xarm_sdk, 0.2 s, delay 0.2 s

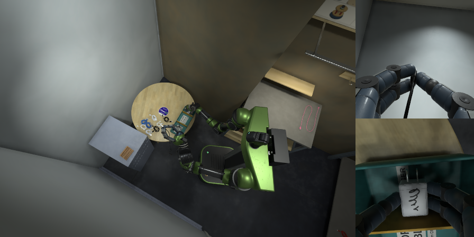R 453 -541 37, -1 -1 -100, -92 39 0, 29, tips 0 -24 145, 12 22 146, -12 21 146. L 615 3 1013, 76 -31 57, -38 -93 0, 0, tips 0 8 145, 12 -8 146, -12 -8 146. Base. Camera 518 307 1984, 3 -36 -93, -99 -11 1
right.set_servo_cartesian([453.3, -541.4, 37.3, -180.0, -0.8, -113.3])
right.set_gripper_position(193)
right.move_thumb(0.0, -24.2, 144.5)
right.move_index(11.5, 21.8, 145.9)
right.move_middle(-11.5, 21.3, 146.2)
left.set_servo_cartesian([615.1, 3.1, 1013.1, -0.1, -55.2, 158.0])
left.set_gripper_position(0)
left.move_thumb(0.0, 8.4, 145.0)
left.move_index(11.5, -7.7, 145.6)
left.move_middle(-11.5, -7.7, 146.3)
base.move(0.0, 0.0, 0.0)

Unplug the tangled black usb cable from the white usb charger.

right.set_servo_cartesian([453.5, -541.4, 26.7, -180.0, -0.8, -113.3])
right.set_gripper_position(95)
right.move_thumb(0.0, 0.7, 134.5)
right.move_index(11.5, 1.7, 138.7)
right.move_middle(-11.5, 0.1, 138.2)
left.set_servo_cartesian([614.9, 3.2, 1013.2, -0.1, -55.2, 158.0])
left.move_thumb(0.0, -5.9, 138.7)
left.move_index(11.5, 5.3, 139.5)
left.move_middle(-11.5, 8.1, 138.4)
base.move(0.1, 0.0, 0.0)
